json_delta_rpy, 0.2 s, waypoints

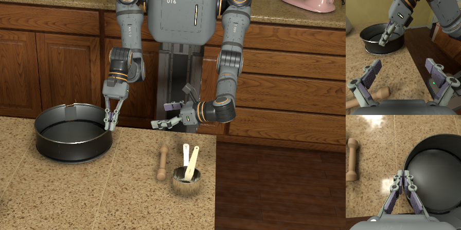R 661 -185 79, 62 -5 -78, -8 -100 0, 2. L 612 -34 101, -24 -91 -34, -97 26 0, 106. Camera 2084 86 1021, -85 -4 -53, -8 100 5

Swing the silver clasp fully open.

{"right": {"position": {"x": -23.7, "y": -1.1, "z": -0.1}, "rotation": {"roll": 0.0, "pitch": 0.1, "yaw": 11.0}, "grip": 0.00}, "left": {"position": {"x": 0.0, "y": -0.1, "z": 0.0}}}
